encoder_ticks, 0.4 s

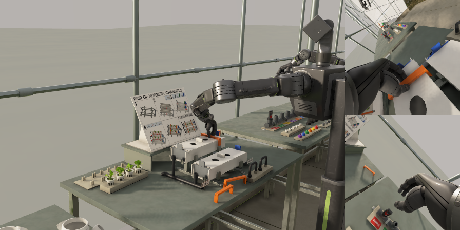R joints 113 82 -100 103 95 -57 2, 523 -380 1223, 13 5 -99, 93 34 14, 20, tips 12 23 105, 20 56 105, 5 56 105, -8 34 55, -18 33 49. L joints 83 66 -108 90 128 -50 -77, 478 290 976, 0 -2 -100, -17 99 -2, 10, tips 12 -28 104, 19 -51 105, 6 -51 105, -8 -34 52, -18 -34 46. Torso joints 836. Base. Camera -839 1624 1545, 75 -61 -24, -63 -78 2
3337,2984,915,3225,3130,1396,2069,20,12,23,105,20,56,105,5,56,105,-8,34,55,-18,33,49,2996,2798,823,3077,3501,1478,1169,10,12,-28,104,19,-51,105,6,-51,105,-8,-34,52,-18,-34,46,836,0,0,2048

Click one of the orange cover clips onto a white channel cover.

3337,2985,915,3225,3130,1397,2068,19,12,24,105,20,56,105,6,56,105,-9,34,55,-18,33,50,3002,2800,824,3082,3497,1476,1176,0,16,-54,92,18,-39,100,4,-38,98,-9,-35,47,-18,-35,43,836,0,0,2048
